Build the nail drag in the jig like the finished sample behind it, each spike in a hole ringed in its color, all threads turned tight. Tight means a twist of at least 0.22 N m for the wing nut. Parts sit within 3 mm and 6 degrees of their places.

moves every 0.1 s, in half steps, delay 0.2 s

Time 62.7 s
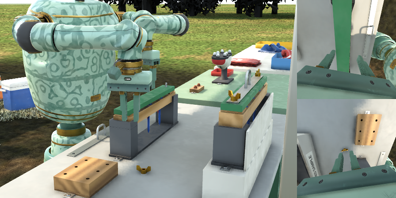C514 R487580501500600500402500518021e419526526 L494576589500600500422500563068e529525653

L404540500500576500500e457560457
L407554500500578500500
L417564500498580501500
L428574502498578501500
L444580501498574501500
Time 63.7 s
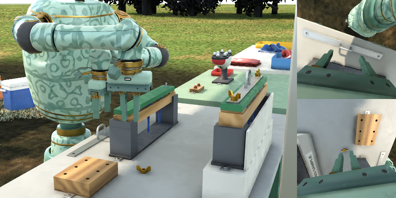C514 R487580501500600500402500518021e419526526 L458604589500600501535499594081e508557640

L500498500498500501500
hold
hold
hold
L499518498
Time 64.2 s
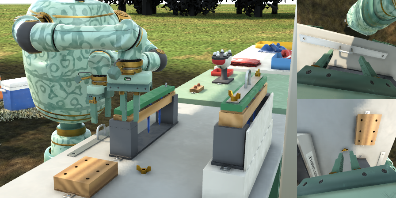C514 R487580501500600500402500518021e419526526 L458607589500600500541500591081e507560641

L498538497
L496550498
L497552500
L498544501
L500530500
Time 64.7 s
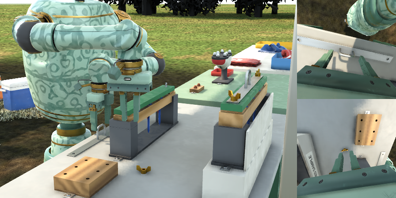C514 R487580501500600500402500518021e419526526 L458613588500600500541500591081e505564643

L500514500
hold
hold
L500500500499500498460
L500500500500500500460
L498498501500500500460
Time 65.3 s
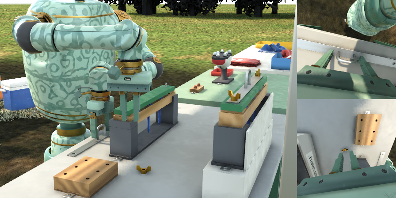C514 R487580501500600500402500518021e419526526 L458620588500600500541500591081e503569644

L498498501500500500460
L498494501500500500490
L501470502500500500490
L506442501500500500490
L516414501e528448485
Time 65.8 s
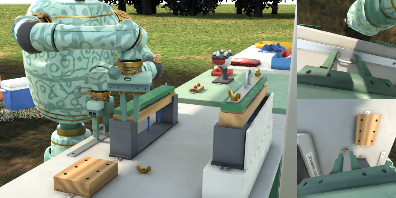C514 R487580501500600500402500518021e419526526 L458620588500600500541500591057e503569644

L527398503e536436489
L542394504
L554398503
L564406504
L571412503
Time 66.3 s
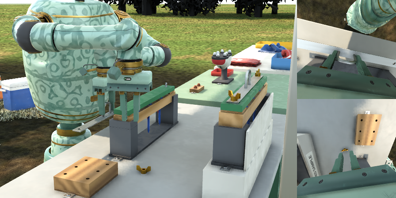C514 R487580500500600500402500518021e419526526 L463600589500600500541500591057e511555642

L580418505
L585424506e541452530
L590434505
L588446503
L575466505499498498500
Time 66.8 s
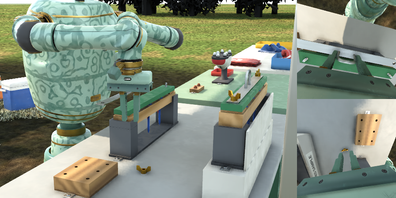C514 R487580501500600500402500518021e419526526 L483578590500600500541500591057e523539647

L555488505
L532508504
L517518503
L506514501
hold
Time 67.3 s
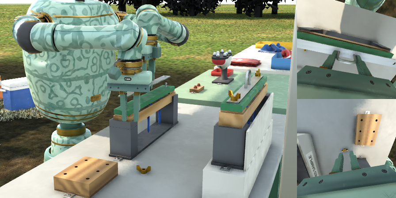C514 R487580501500600500402500518021e419526526 L500573591500600500541500591057e529535654

hold
hold
L494498499
L492500496
L492504496
L496508498
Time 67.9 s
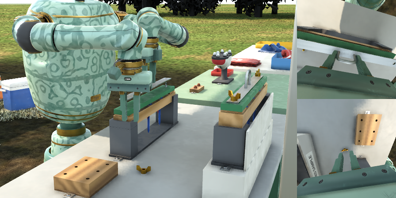C514 R487580501500600500402500518021e419526526 L500574591500600500541500591057e529537654

L498510501
L500512503
L501516502
L500522500
L500522500
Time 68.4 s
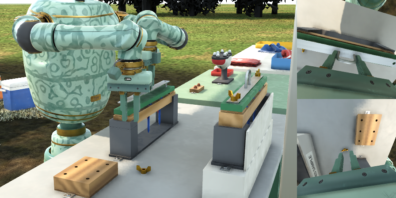C514 R487580501500600500402500518021e419526526 L499577590500600500541500591057e528539654

L503520500
hold
hold
L500496500505500511500
L502498499511500522500e495510496
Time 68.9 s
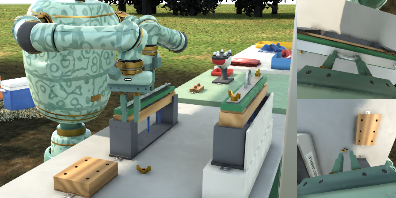C514 R488580500500600500402500518021e419526526 L499581590499600500541500591057e528543654

L502500499514500530500
L502500499514500530500
L502500499513500528500
L500500500511500522500
L500498500507500517500
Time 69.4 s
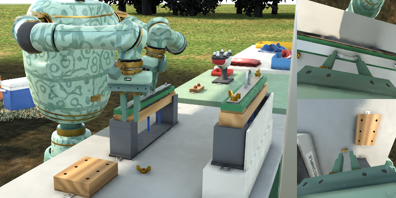C514 R487580501500600500402500518021e419526526 L500582590481598509541500591057e527544653

R498498501 L500498500505500511500
hold
hold
hold
L498498501500500500513
